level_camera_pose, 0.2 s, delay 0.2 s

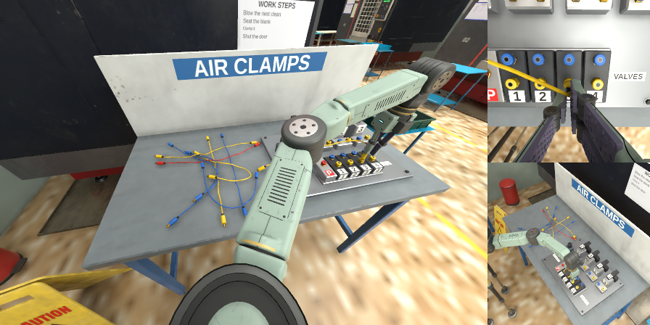R 455 371 455, -1 100 5, 98 0 21, 4. Base. Head -4 44. Camera 495, 0 69 72, 100 0 0
R614593364499600505598500521004 B500500500 E500500

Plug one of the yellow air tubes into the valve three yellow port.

R614597364499600505598500521000
